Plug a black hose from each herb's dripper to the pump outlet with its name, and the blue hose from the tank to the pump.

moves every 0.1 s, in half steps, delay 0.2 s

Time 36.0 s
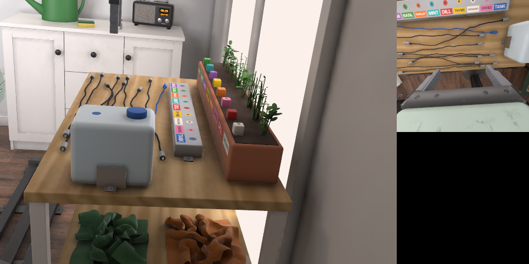C522 R448555550500600500510500400110e376458512

hold
B500504500
B500514499
B500527499
B501540499
B501550498
B500557497
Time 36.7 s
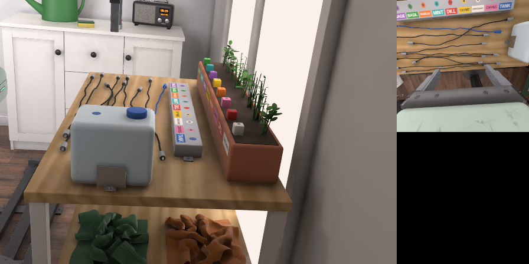C522 R448555563500600500510500400110e375458522

B500561498
B501561498
B501557498
B500550498
B500541498
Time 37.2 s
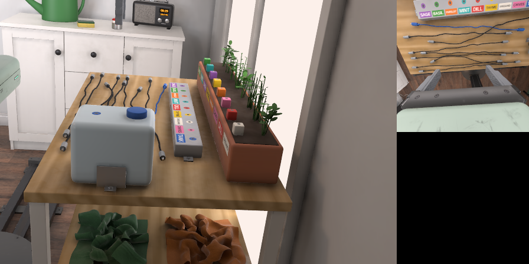C522 R446555592500600500509500400110e372458554

B500530498
B500516499
hold
hold
hold
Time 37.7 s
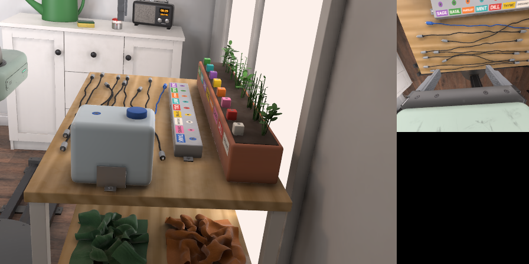C522 R444555605500600500508500400110e371458568

hold
hold
R505512512500502502460
R511524525502508504460
R515532535507518507460
R514534541511528511460
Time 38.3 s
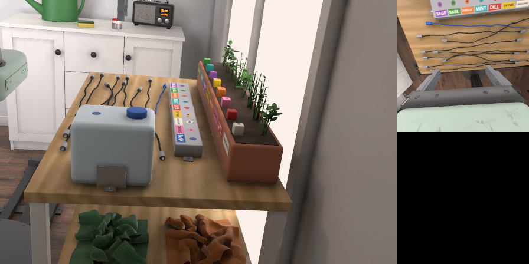C522 R445557606499600500507500400083e375459569

R516538543514532515464
R518538542514532515500
R516536541514532515500
R514536543514532515500
R516538543512534515500
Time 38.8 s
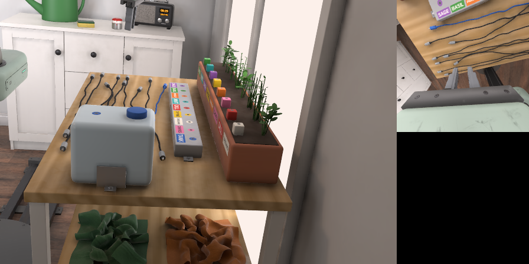C522 R450567618487598514476511403022e389465572

R518538542512532515500
R518536540514532515500
R516536541514532515500
R516536541513532513500
R516536543513534513500
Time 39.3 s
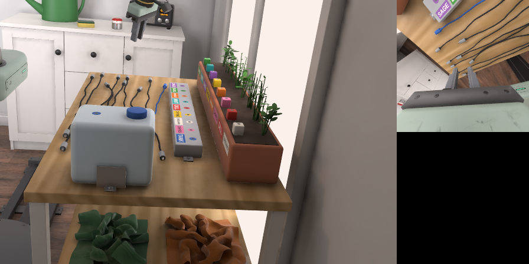C522 R454576629481594529449515416022e401472575

R518536540514534515500
R518536540514532515500
R518536540512532515500
R518536540512532515500
R518538540514532515500
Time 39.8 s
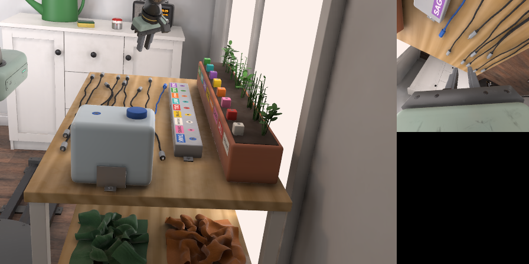C522 R459587640480587546423515438022e411481576

R516540537513534513500
R513542533513534513500
R511546531514532515500
R511550527512532515500
R508550521511532513500
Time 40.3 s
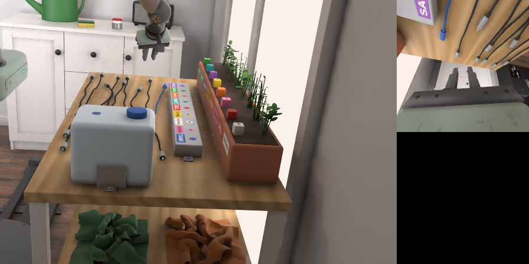C522 R464598650485578561406509466022e421491575

R504550518511528511500
R503546512509520509500
R501534508505512506500
R498522504
R498510504
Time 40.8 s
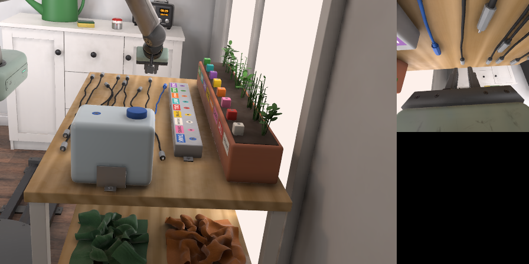C522 R465611655493570571400500491022e429501571

hold
hold
hold
hold
R499506512
R497514526500498500500
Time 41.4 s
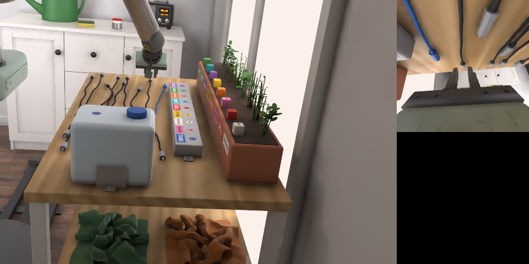C522 R465613656494570571400500491022e429502571

R495520535
R497522534
R499524526
R499520514
R498512504
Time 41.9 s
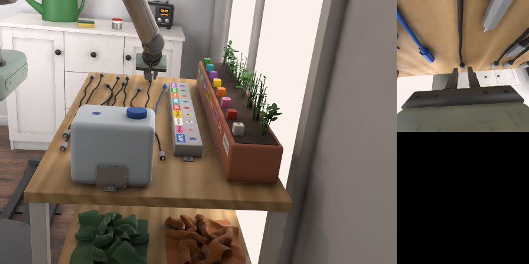C522 R464617663493570571400500490022e431508577

hold
hold
R500500500498500500478
hold
hold
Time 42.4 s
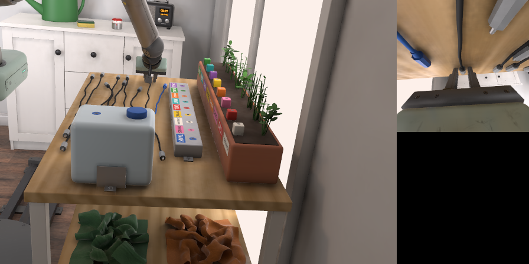C522 R464619664493571570400500490013e432509577

hold
R502490498
R501474494500498498500
R503460488497494492500
R504454481490486485500
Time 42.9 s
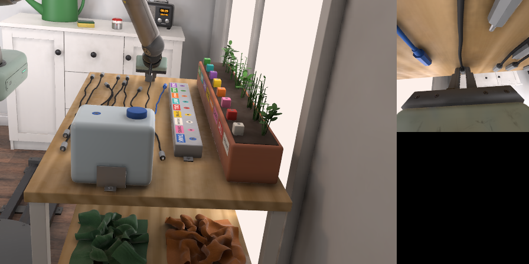C522 R464616663493571570401501489012e431507577

R508456479486478479500
R510462477484476476500
R510470475484476476500
R509474471485476475500
R511478469485476475500
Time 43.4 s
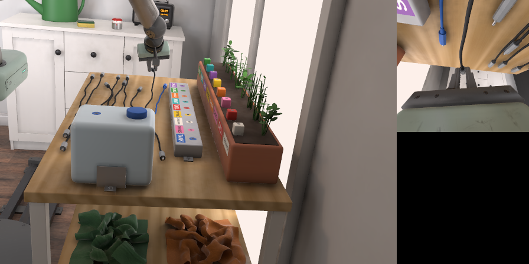C522 R467605657496581559407519468012e422494581

R511480469484478476500
R511484469483478474500
R513486467483476474500
R511488465484476476500
R511488467484476476500
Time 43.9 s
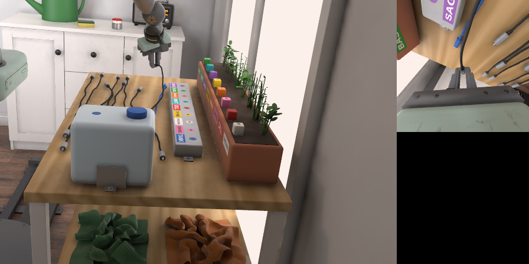C522 R469601649504588547421532447012e414486583

R511488469485476475500
R511488467485478475500
R509488467483478474500
R509488467483476474500
R509488469484476476500
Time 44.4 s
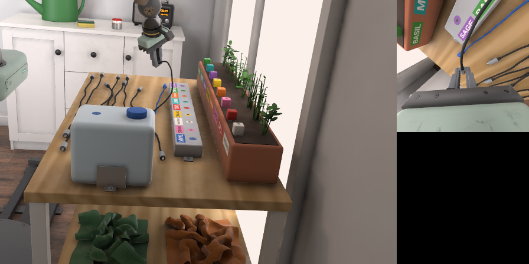C522 R472598640517592536444539427012e408480584

R509488467484478476500
R509488469485478475500
R511490469485476475500
R517492468484476476500
R520494476483478474500
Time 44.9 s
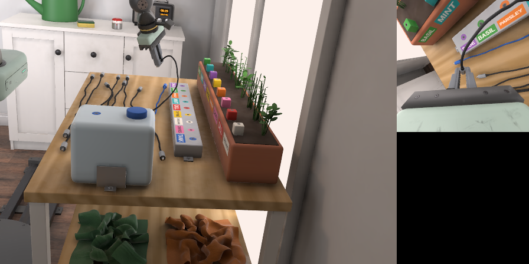C522 R475594631531591528472537411012e403475583

R524498482483478474500
R529502487484476476500
R531506493485476475500
R534506499485478473500
R532508503485478473500
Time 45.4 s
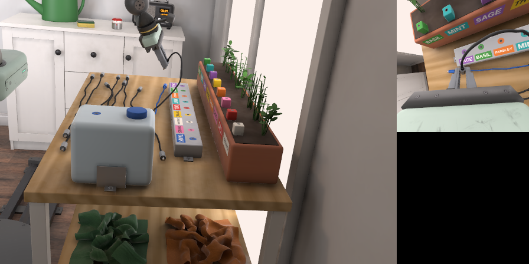C522 R482594626547585523501526403012e401476587

R533510507484476476500
R531514505484476476500
R529518507485476473500
R527524507488480477500
R527530509488484481500
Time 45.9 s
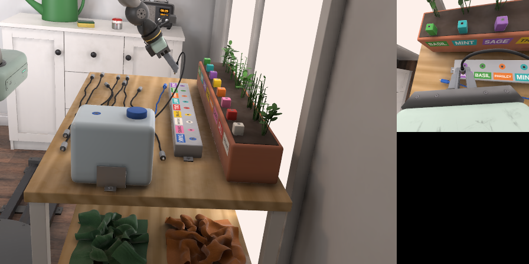C522 R491598628561575524527508404012e403481596

R523530508493490487500
R515524507497496494500
R508514501
hold
hold
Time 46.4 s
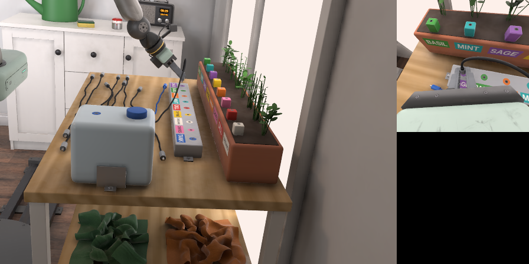C522 R496604629566571525535499406012e407488602

R500500500
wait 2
R500504500
R500510500500500498500
R500514502
R500512500
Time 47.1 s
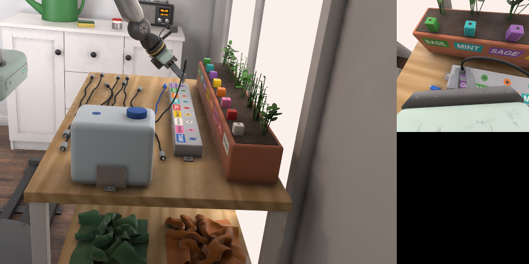C522 R496605629567570525535499406012e408489603

R502514500
R500518500
R498526500498500502500
R500536500497500506500
R500548500495500511500
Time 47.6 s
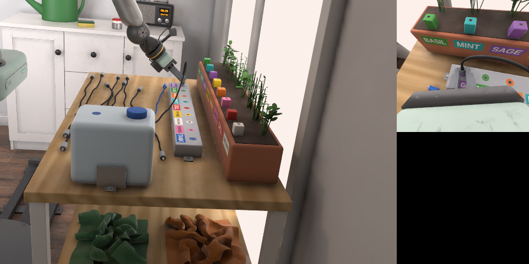C522 R496607629568569525535499406012e409491604

R500558500495500513500
R498566500
R498550500495500511500
R498538500495500511500
R498524500497498508500
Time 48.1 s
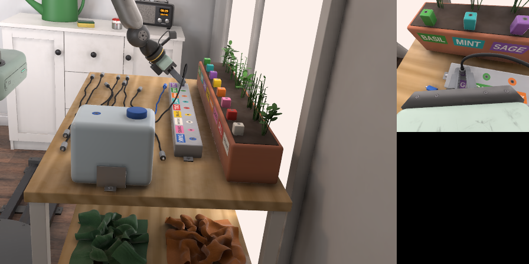C522 R496610629568569525535499406012e410493605

R498510500496498504500
R498500500498500502500
R498496500
R500494500
hold
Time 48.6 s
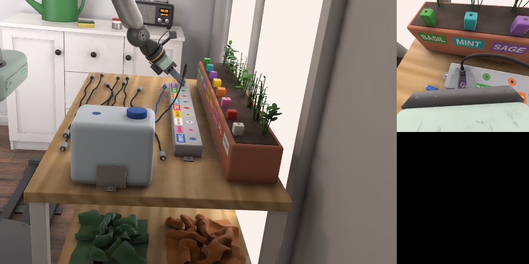C522 R496610629567570525535499406012e409492604

hold
R498494500500500500510
hold
hold
R498502498500500500500
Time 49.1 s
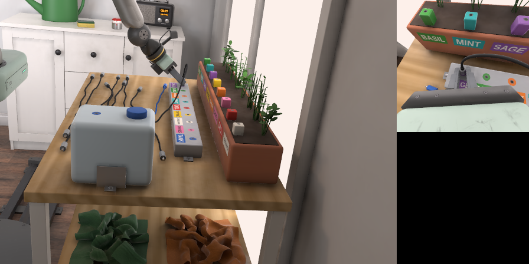C522 R496609630567570525535499406022e409491604

R494496497
R481484494
R465464491498498502500
R449446489495496507500
R439438488489494513500
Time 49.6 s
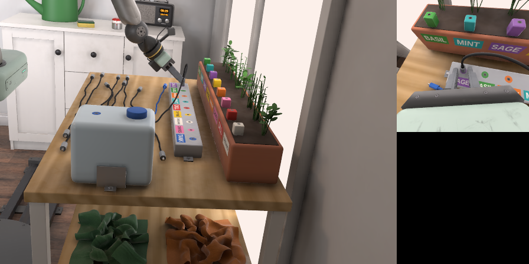C522 R491603628566571525536499407022e406487602

R437440490484488520500
R447452475480486526500
R462470445479486528500
R476490424479484528500
R486500415479484528500
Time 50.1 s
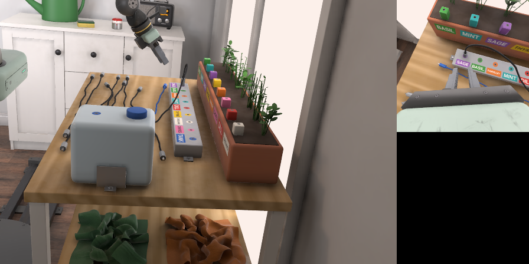C522 R477590619547586518547493412022e395472587

R491506412479484528500
R494508414479484528500
R493510412478486526500
R492508414478486526500
R492508414478486526500
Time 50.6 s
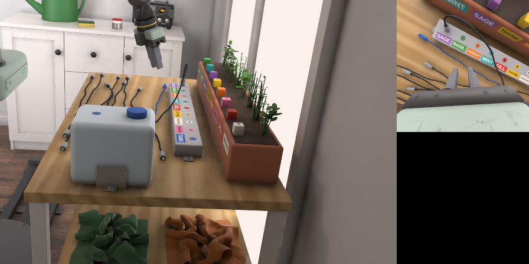C522 R474592595521598505562490422022e401471569

R493508412479486528500
R494508414479486528500
R494508414478486526500
R494508414478484526500
R494508414478484526500
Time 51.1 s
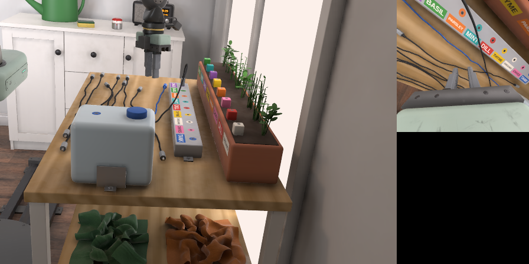C522 R472594574499599488573493432022e407476563

R494508414478486526500
R494506414478486526500
R494506414478486526500
R494506414478486526500
R494510414478484526500
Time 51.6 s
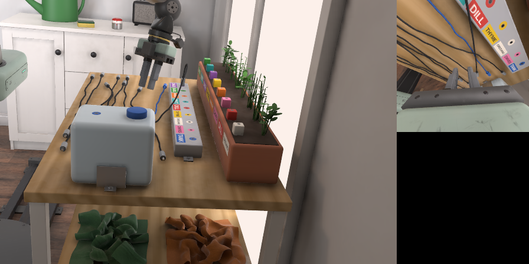C522 R470595551477592468583501444022e415483560

R494514416478484526500
R492524422478486526500
R493542432478486526500
R493554450482486522500
R495558470487490513500
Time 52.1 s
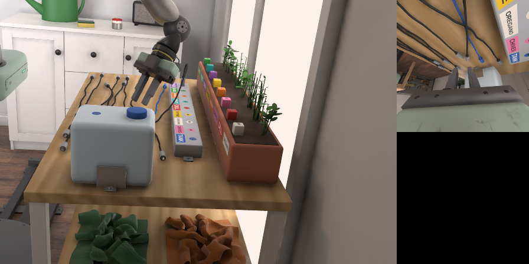C522 R468601529461576447588513455022e425495559

R494546482493496507500
R497530492
R500516498
hold
hold
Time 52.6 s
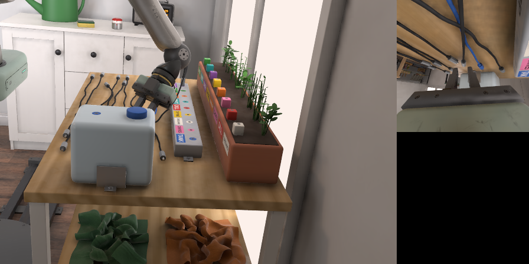C522 R467612524459569441589517457022e431504559

hold
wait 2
R494504484
R489508469
R484516463
R485524467e504508476
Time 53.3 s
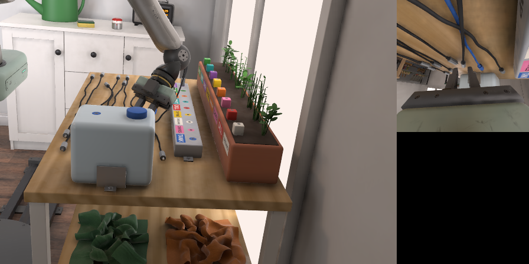C522 R466613522459569441589517458022e431504558

R488526479502498500500e506512481
R493522491
R498514498500500500500
hold
R500502502
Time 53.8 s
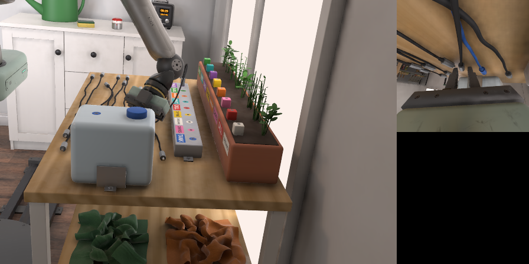C522 R463618516459570441589517458022e432506555

hold
hold
R500500500500500500477
hold
hold
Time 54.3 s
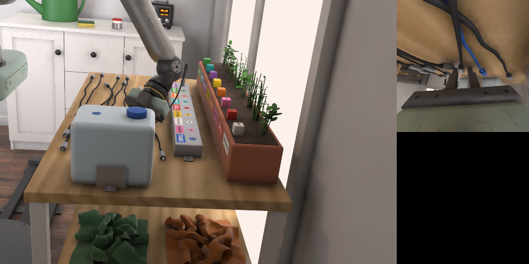C522 R463619516459570441589517458017e432506555

hold
R500498500
R502482504
R505462512502500498500
R509440527505504491500
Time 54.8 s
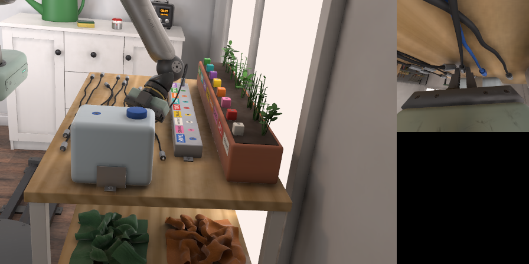C522 R463618516459570441589517458013e431505555

R514428545511510485500
R518432563516514478500
R519446572518518476500
R520456580520518474500
R520462584519518472500
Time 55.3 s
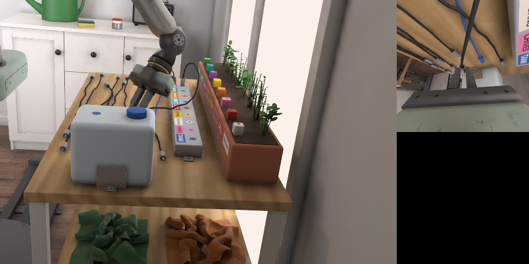C522 R467601530466581453587508451013e422490556

R520462584519518472500
R520464584519518472500
R520464582519516472500
R520464584519516472500
R518464585521518472500
